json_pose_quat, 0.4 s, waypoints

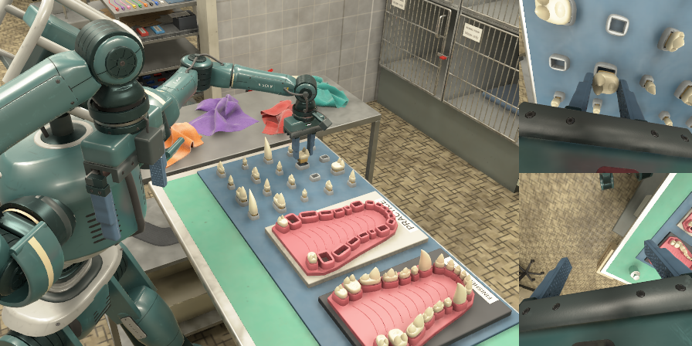R 299 -185 477, 0 0 -100, 0 100 0, 110. L 296 645 59, 0 1 -100, -68 -73 0, 37. Base. Camera 654 -656 910, -29 77 -57, 94 35 -1
{"right": {"position": [0.299, -0.185, 0.477], "rotation": [0.000, 0.000, -1.000, 0.000], "gripper": 0.110}, "left": {"position": [0.296, 0.645, 0.059], "rotation": [0.003, -0.930, 0.367, 0.002], "gripper": 0.037}, "base": [0.000, 0.000, 0.000]}

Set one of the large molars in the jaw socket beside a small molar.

{"right": {"position": [0.299, -0.186, 0.477]}, "left": {"position": [0.309, 0.584, 0.096], "rotation": [-0.002, -0.979, 0.206, -0.001], "gripper": 0.027}}
